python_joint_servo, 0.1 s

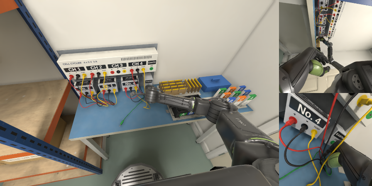R joints 54 31 -78 93 11 -73 84, 561 -142 33, 20 -4 -98, 95 -23 20, 0, tips 15 37 125, 16 59 126, 8 39 72, -10 40 66, -22 39 60. L joints -44 13 12 76 145 -104 -17, 67 212 48, -6 -75 66, -97 22 15, 10, tips 15 -34 125, 21 -59 126, 4 -59 126, -13 -60 122, -28 -62 109. Torso joints 444. Base. Head -9 49. Camera 84 -12 612, 66 -10 -74, -15 -99 0
right.servo_j([0.944, 0.547, -1.369, 1.623, 0.192, -1.281, 1.463])
right.gripper.move(0.000)
right.move_thumb(0.015, 0.037, 0.125)
right.move_index(0.016, 0.059, 0.126)
right.move_middle(0.008, 0.039, 0.072)
right.move_ring(-0.010, 0.040, 0.066)
right.move_little(-0.022, 0.039, 0.060)
left.servo_j([-0.774, 0.221, 0.214, 1.328, 2.526, -1.814, -0.293])
left.gripper.move(0.010)
left.move_thumb(0.015, -0.034, 0.125)
left.move_index(0.021, -0.059, 0.126)
left.move_middle(0.004, -0.059, 0.126)
left.move_ring(-0.013, -0.060, 0.122)
left.move_little(-0.028, -0.062, 0.109)
torso.move(0.444)
base.move(0.000, 0.000, 0.000)
head.move(-0.149, 0.849)

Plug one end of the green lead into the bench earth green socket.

right.servo_j([0.947, 0.537, -1.362, 1.605, 0.205, -1.278, 1.452])
right.gripper.move(0.002)
right.move_thumb(0.016, 0.037, 0.125)
right.move_index(0.016, 0.057, 0.125)
right.move_middle(0.005, 0.053, 0.084)
right.move_little(-0.021, 0.039, 0.060)
left.servo_j([-0.774, 0.221, 0.214, 1.330, 2.526, -1.812, -0.291])
left.move_little(-0.028, -0.061, 0.109)
base.move(0.000, 0.000, 0.001)
